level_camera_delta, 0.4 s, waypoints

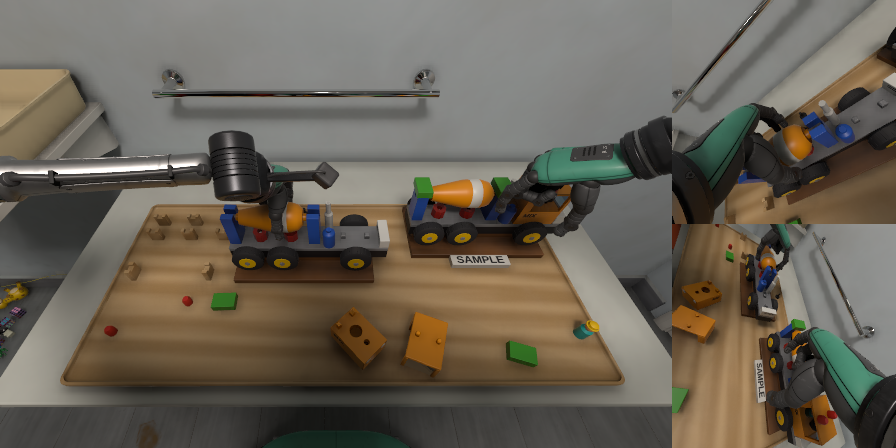R 300 349 303, 1 100 0, -84 1 54, 47, tips 15 5 124, 15 89 125, 7 44 74, -10 40 66, -22 40 59. L -100 414 366, -1 100 -1, -1 -1 -100, 68, tips 15 -4 124, 24 -87 125, 6 -88 126, -10 -41 59, -22 -41 53. Base. Head 0 43. Camera 1290, 0 77 64, 100 0 0

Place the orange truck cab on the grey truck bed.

R503499501500500500499t500500500i500500500m500500500r500500500l500500500 L515457479500508501503t500501500i500497500m500497500r500501504l501502506 B500500500 E500500
